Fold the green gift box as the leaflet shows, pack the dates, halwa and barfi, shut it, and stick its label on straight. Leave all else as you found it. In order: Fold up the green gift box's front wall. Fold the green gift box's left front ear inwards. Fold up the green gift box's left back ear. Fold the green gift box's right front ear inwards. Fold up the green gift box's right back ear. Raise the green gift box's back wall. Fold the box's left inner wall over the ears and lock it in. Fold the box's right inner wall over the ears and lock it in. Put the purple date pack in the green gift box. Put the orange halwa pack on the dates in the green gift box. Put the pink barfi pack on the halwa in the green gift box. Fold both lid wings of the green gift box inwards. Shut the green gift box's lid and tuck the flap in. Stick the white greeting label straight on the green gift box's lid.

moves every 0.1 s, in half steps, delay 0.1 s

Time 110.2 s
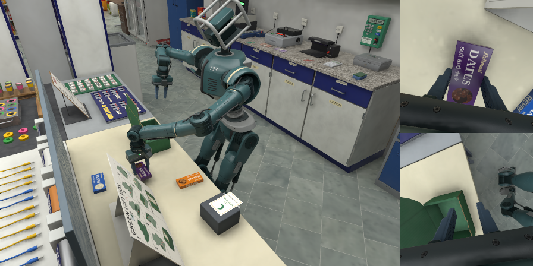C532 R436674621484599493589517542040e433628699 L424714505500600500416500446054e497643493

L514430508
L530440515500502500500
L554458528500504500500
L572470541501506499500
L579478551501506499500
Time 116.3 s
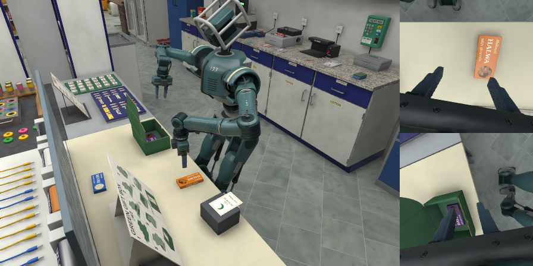C532 R436674621484599493589517542040e433628699 L477703501500600500534500406084e546636474

L528506449500480500500
L508502483
L500500500
hold
L501506501500500500497
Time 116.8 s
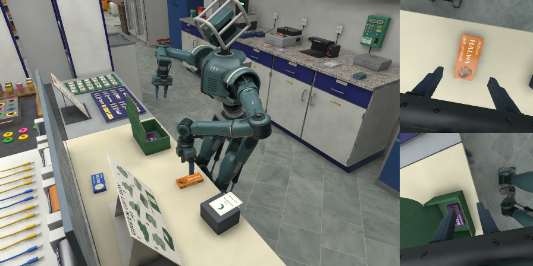C532 R436674621484599493589517542040e433628699 L481704494500600500542500409084e552635474

L503538503500500500496
L507572504500498500497e492510500
L507574501e492510500
L503558500499500501497e490516501
L501552501
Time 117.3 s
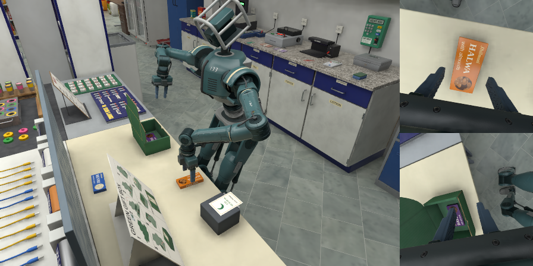C532 R436674621484599493589517542040e433628699 L482718495500600500543500410075e550639474

L500546500500500500497
L500528500
hold
hold
L500500500500500500497
